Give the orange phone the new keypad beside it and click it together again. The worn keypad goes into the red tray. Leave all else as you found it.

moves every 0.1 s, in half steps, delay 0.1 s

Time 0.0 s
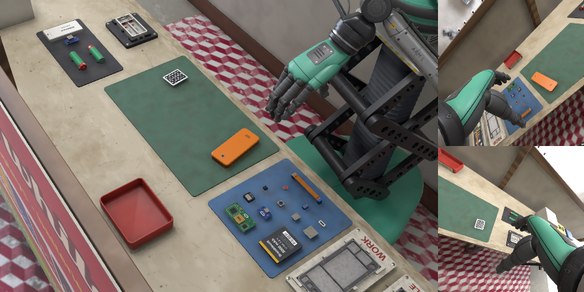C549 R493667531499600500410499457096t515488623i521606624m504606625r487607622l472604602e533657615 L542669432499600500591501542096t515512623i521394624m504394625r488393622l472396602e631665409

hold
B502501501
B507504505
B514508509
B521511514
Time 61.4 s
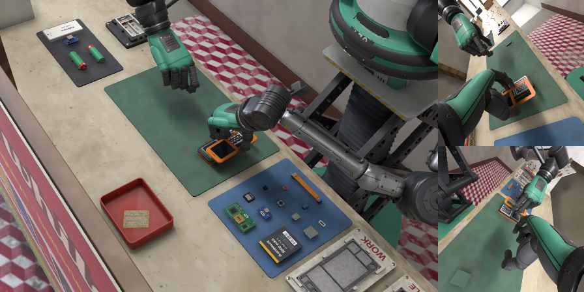C549 R483700475502600501560500420027t516517607i516576608m507543574r490540566l479539559e504676560 L512709441500600499565499424045t515484624i524424625m506424625r490457557l479459552e601688390

R458480541 L482518524
R486492514499500502500 L493518512
hold
L501504498
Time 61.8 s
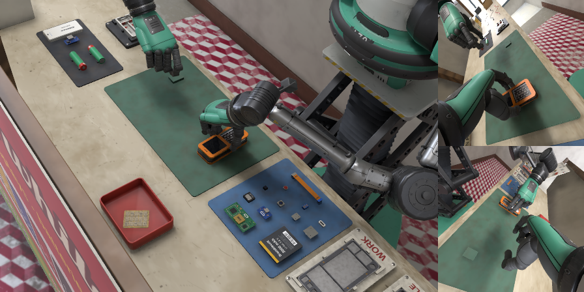C549 R475697482500600500559500419027t516517607i516576608m507543574r490540566l479539559e504671565 L509713445500600499565499424045t515484624i524424625m506424625r490457557l479459552e596689393

hold
hold
L499500502500502500500
L499500502500506500500
L499502502
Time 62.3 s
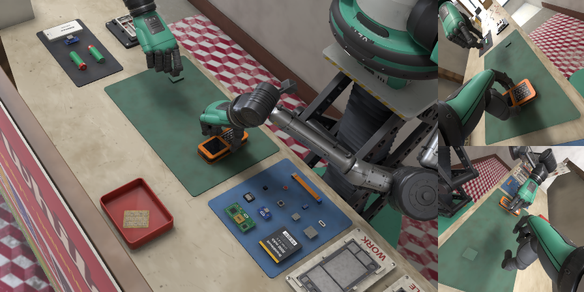C549 R475697482500600500559500419027t516517607i516576608m507543574r490540566l479539559e504671565 L509713445500600499565500424045t515484624i524424625m506424625r490457557l479459552e596689393

L500502500
L500506500
L500508500
hold
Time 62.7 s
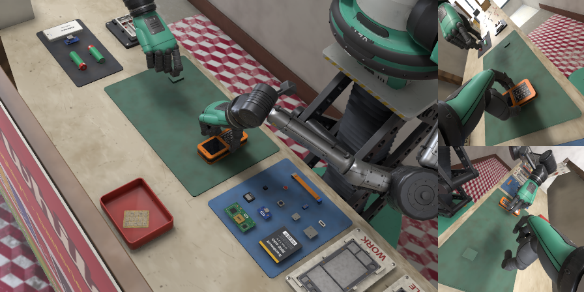C549 R475697482500600500559500419027t516517607i516576608m507543574r490540566l479539559e504671565 L509714445500600499563500422045t515484624i524424625m506424625r490457557l479459552e596689394

hold
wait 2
L501500498500498500500
hold
hold
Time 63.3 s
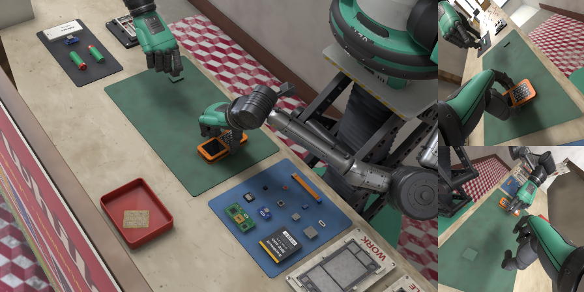C549 R475697482500600500559500419027t516517607i516576608m507543574r490540566l479539559e504671565 L509715445500600499563500423045t515484624i524424625m506424625r490457557l479459552e596690394

L502500501
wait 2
L500500500
Lt500496500i500502500m500502500
Lt501500500i500500501m500501500
Lt500501500i500499500m500499500
